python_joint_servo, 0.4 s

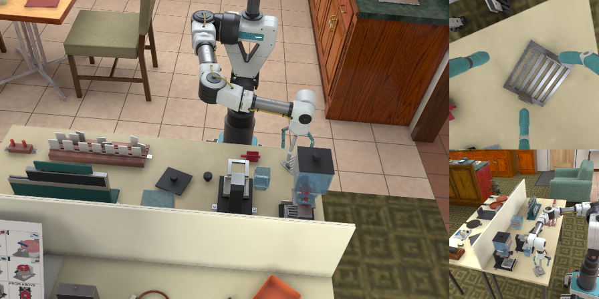R joints 90 -9 -95 79 -94 85 -134, 398 246 41, 0 0 -100, 74 67 0, 103, tips 0 -58 200, 50 29 200, -50 29 200. Torso joints 292. Camera 1705 33 1357, -70 -4 -71, -12 99 6
arm.servo_j([1.569, -0.161, -1.651, 1.376, -1.646, 1.490, -2.334])
arm.gripper.move(0.103)
arm.move_thumb(0.000, -0.058, 0.200)
arm.move_index(0.050, 0.029, 0.200)
arm.move_middle(-0.050, 0.029, 0.200)
torso.move(0.292)

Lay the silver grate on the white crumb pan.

arm.servo_j([1.545, -0.163, -1.673, 1.370, -1.667, 1.465, -2.334])
arm.gripper.move(0.090)
arm.move_thumb(0.000, -0.052, 0.200)
arm.move_index(0.044, 0.026, 0.200)
arm.move_middle(-0.044, 0.025, 0.200)
